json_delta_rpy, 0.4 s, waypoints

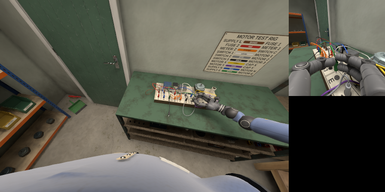R 694 -304 112, 51 85 -13, 85 -52 -8, 1, tips 0 -15 159, 15 5 160, -15 12 161. Base. Camera 128 6 754, 61 12 -79, 19 -98 -1

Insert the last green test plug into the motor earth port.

{"arm": {"position": {"x": 0.1, "y": -3.1, "z": -3.3}, "rotation": {"roll": 0.2, "pitch": 0.3, "yaw": 0.0}, "grip": 0.00, "thumb": {"thumb_x": 0.0, "thumb_y": 4.1, "thumb_z": -2.1}, "index": {"index_x": 0.0, "index_y": -2.9, "index_z": -1.8}, "middle": {"middle_x": 0.0, "middle_y": -5.5, "middle_z": -2.7}}, "base": {"forward": 0.1, "left": 0.0, "turn_left": 0.0}}
